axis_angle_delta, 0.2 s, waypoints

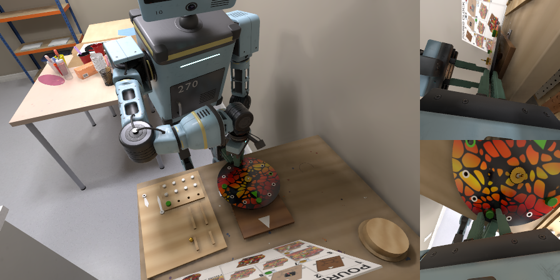R 438 -29 52, 1 0 -100, 50 -87 0, 27. L 414 -47 34, 100 -8 0, 0 -1 -100, 6. Base. Camera 873 -361 685, -65 33 -69, 51 85 -8

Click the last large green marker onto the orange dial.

right position: 0.0 0.0 0.6; rotation: 0.19 0.23 -0.95 0.4
left position: -0.1 0.0 0.0; rotation: -0.67 0.31 0.68 0.5; gripper: 0.0
base: 0.0 0.0 0.0
